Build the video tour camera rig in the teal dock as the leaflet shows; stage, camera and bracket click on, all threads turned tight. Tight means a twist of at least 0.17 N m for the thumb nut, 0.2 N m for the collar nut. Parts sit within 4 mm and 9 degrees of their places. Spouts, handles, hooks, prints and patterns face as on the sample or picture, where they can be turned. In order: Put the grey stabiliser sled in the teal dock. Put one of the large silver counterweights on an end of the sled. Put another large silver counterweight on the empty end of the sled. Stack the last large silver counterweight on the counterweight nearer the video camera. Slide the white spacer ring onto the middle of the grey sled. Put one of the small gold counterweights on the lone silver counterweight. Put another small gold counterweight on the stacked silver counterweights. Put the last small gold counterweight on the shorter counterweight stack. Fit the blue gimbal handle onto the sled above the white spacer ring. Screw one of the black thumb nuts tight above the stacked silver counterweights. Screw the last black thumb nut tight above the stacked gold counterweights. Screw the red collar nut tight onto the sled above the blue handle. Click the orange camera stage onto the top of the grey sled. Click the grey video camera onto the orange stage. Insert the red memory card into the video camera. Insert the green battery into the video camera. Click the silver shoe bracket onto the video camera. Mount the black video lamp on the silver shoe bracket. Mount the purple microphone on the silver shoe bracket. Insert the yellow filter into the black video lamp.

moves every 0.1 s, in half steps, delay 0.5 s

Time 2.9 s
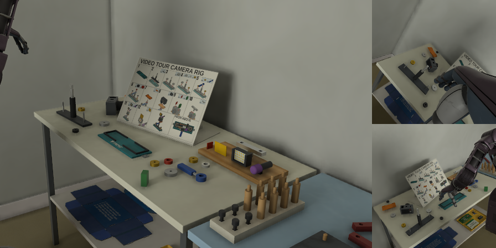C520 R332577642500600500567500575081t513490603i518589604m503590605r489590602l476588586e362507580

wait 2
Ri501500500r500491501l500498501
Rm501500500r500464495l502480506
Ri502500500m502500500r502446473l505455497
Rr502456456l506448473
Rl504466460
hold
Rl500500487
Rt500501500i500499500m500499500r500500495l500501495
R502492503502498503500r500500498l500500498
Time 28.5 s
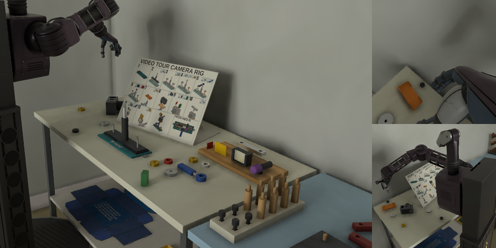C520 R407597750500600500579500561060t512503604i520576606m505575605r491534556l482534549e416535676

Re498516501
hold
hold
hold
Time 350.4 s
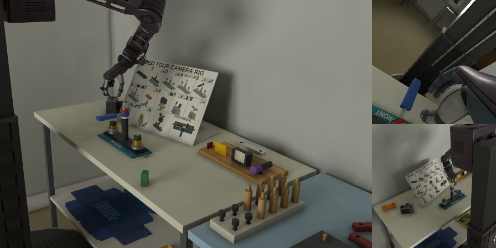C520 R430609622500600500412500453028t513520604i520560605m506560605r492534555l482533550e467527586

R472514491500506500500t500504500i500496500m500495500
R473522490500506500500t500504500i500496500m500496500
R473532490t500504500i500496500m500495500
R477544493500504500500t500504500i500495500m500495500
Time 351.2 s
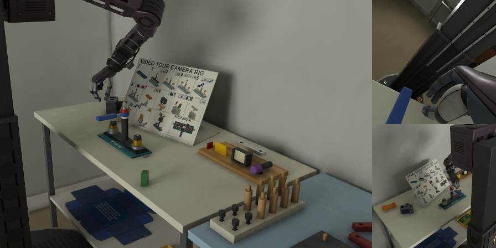C520 R420612618500600500409500459010t513528604i520551605m506548605r492534556l482533550e466530584

Rt500502499i500498499m500498499
Rt501507497i499496498m499496498r500500499l500500499
R500506500t501507498r500500497l501500498
R500520500t500504499i500498500m499498499
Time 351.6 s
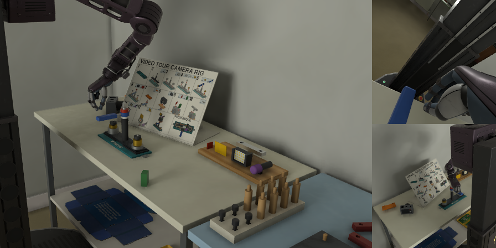C520 R417621617500600499408500461000t513532604i520545605m506543605r492534556l482533550e463535586

R502528499m500498499l501500498
R502528496498498501500r500501498l500500498
R505520492i499498499
R505510490t500504499l500501499
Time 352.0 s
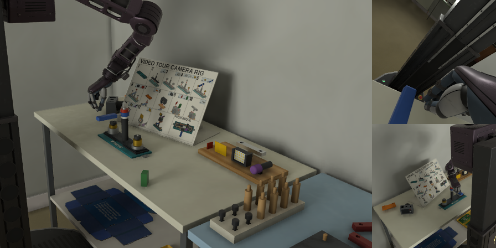C520 R417621617500600500408500462000t513534604i520542605m506542605r492534555l482533550e463536586

R506502487
R505500485r500500499
R504498488
hold
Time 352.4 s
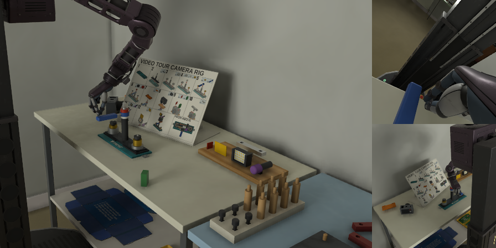C520 R417626617500600500408500462000t513535604i520542606m505541605r492534552l482533547e462538586

hold
hold
R495500503
R491498508
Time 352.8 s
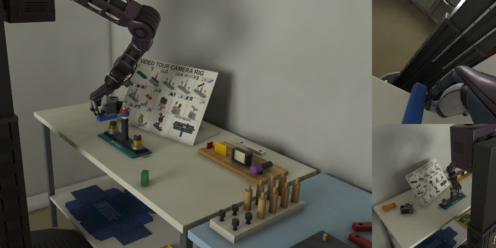C520 R419627614500600500408500461000t512535604i520542605m505541605r492534551l482534546e462539584

R492488507
R496476505
R498470501
R498470501e511476498
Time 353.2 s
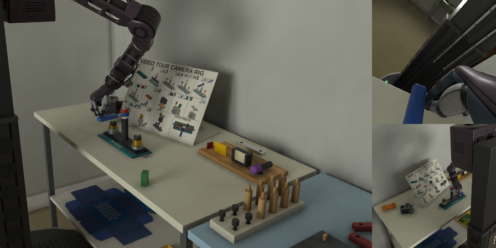C520 R419627614500600500408499461000t512535604i520542605m505542605r492534551l482534546e462539583

R498480501
hold
hold
hold
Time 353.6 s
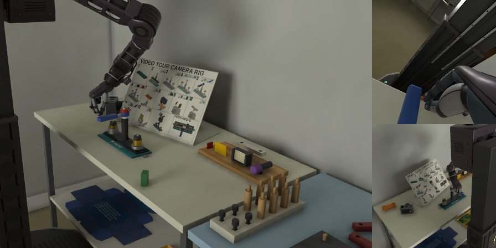C520 R418624615500600500408499461000t512535604i520542605m505542605r492534551l482534546e463538584

Rt500503499i500501500
Rt500493502i502512503m499493493
Rt500478503i499529503m498489479r500500501
Rt498461500i496537500m499492466r500500503l500500501
Rt501466498i493534496m501501466r500499504l500499502
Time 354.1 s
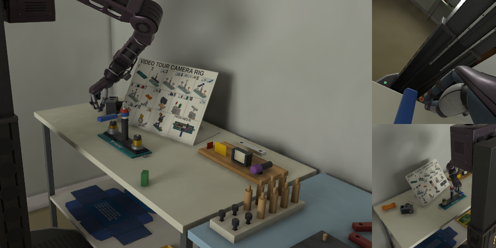C520 R418621615500600500408500461000t512535604i520542605m505542605r492534551l482534546e464535583

Rt500474496i494522496m501504480l500499503
Rt501487497i496511497m501503493r500500502
Rm500502497
Rl500500501
R501488502499504498500i499500500
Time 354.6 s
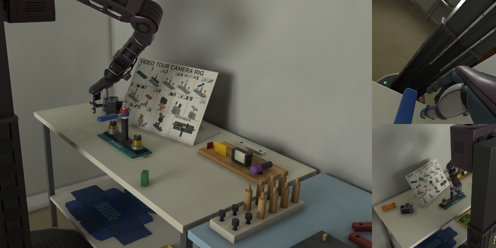C520 R418621615500600500408500461021t512516607i520567609m503531584r492534552l482534547e464535583

R505470504496508498500
R511456507493518497500t500503501i500497501
R519454512491526496500t500508502i500492502m500500498r500500499l500500499
R525460515486534497500t500501501i500498501m501500500r499500500l501500500
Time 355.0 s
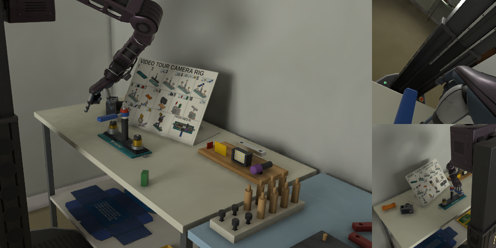C520 R418621615500600500408499461059t513491604i513589604m505535564r492534555l482533549e464535583

R528466516485536498500t500501500i500499500
R529470517485536498500t500502501i500498501m500500501r500500501
R528472516485536498500t500509502i500491502m500500499r500500499l500500499
R529472517486536499500t500503500i500497500m499500500r501500500l500500501
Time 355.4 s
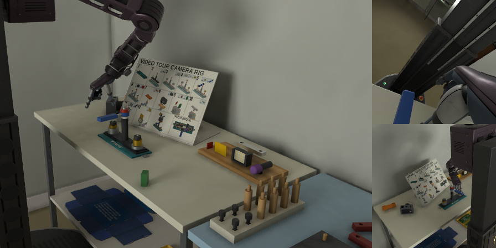C520 R420616615501600498406500467060t513490603i513588604m505537562r492534555l482533550e465532582

R530470515486536499500t499500500i500499500l500499500e505478490
R530470515486536499500t500503500i500496500m500500499r500500499l500500499e507474491
R530472515485536502500t500499500i500501500m500500501r499500500l500501500
R531472516486536504500t500504500i500496500m500500499l500501500
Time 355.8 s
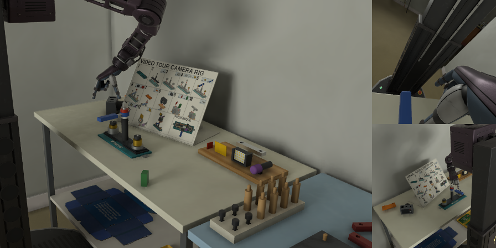C520 R425609617501599488401500489055t513493604i513584605m506537562r491534555l482533550e467527579

R531470516486536504500t500500499i500501499m500500501r500500501l500500501
R530470515486536504500i500499499
R530472515487536505500t500501499i500499499
R530472515487534505500t500503500i500497500
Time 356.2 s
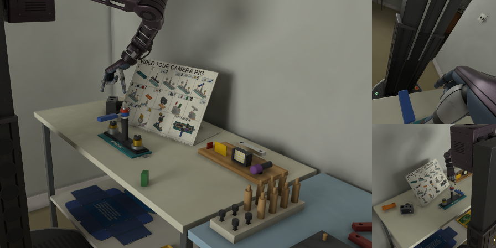C520 R431603620497598478401500514048t512497605i513579606m505537562r492534555l482532550e468523577

R530472515487536505500t500504500
R530472515488536507500t500504500i500497500
R532474514489536509500e502486492
R531474512489536509500t500503500i500496500e502488492
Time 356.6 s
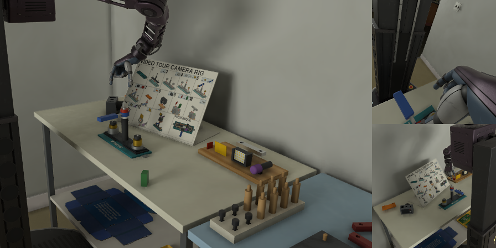C520 R438597623488595471408500538044t513500605i513577606m505537562r492534555l482533550e469520575

R529474513489536509500t500503500
R529476513490536511500t500503500i500496500
R531478512490536511500t500503500
R530484510491534512500t500503500i500497500
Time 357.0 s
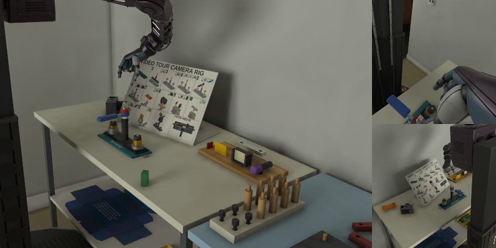C520 R444591625476591467420500560039t513504605i513574606m505537562r492534555l482533550e469519572

R525492511493530511500t500503500
R517500509495522508500t500503500i500496500
R508500505t500508499i500491499m500500498r500500498l501500498
Rt500502500i500498500m501500500r499500500l501500500
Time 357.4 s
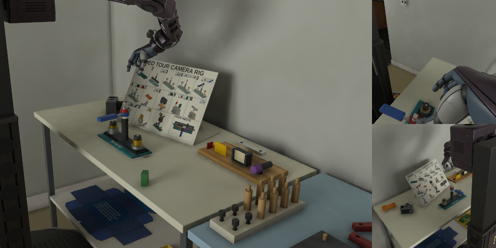C520 R450586628461587468437500577034t513507605i513570606m505537562r492534555l482533550e469517570

Rt500499500i500503500m500500501r500500501
Rt500497500m500500501r500500501l500500501
hold
R496506500
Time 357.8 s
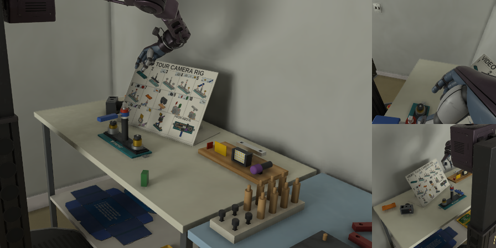C520 R455584630449582473454500589029t513510605i513567606m505537562r492534555l482533550e469518569

R496516500e501512502
R498530501e500526500
R498540501e500540500
R498550501e498548501
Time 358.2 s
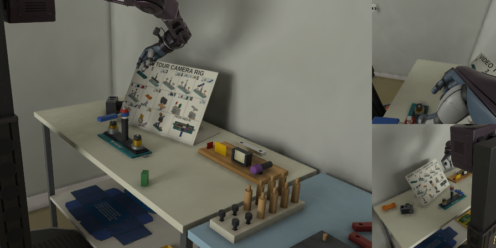C520 R455584630449582474455500589027t513512605i513566605m505537563r492534556l482533550e469518569

R496550500e498546501
R497542502e500540500
R498540501e502542499
R498546501e499548498
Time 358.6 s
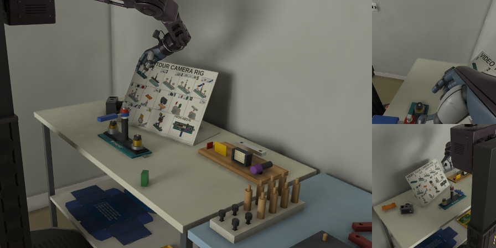C520 R455588630449582474455500589028t513511604i513567605m505537562r492534556l482533550e469520569

R497542499e499544498
R497536499e501536497
R498540501e501540497
R498546501e501548497
